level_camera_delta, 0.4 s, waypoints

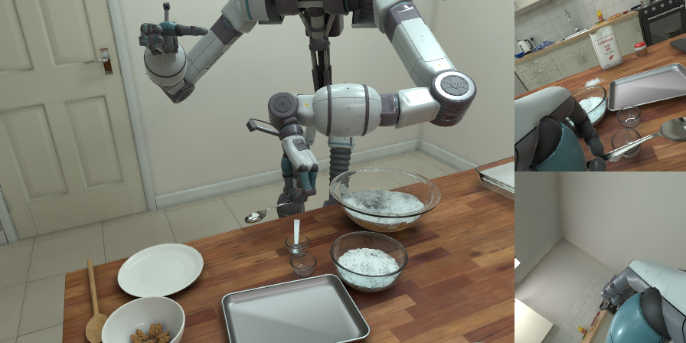R -201 129 1105, 77 -7 -63, -64 -10 -76, 119, tips 21 -14 152, 30 130 154, 6 130 155. L 71 542 947, -9 97 -23, -52 15 84, 0, tips 24 -43 133, 28 -67 136, 8 -55 81. Camera 642, -2 43 90, 100 6 0

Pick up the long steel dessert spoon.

R500500500t500500500m500500500 L549480452500524501500t501495498i501504498m500500501
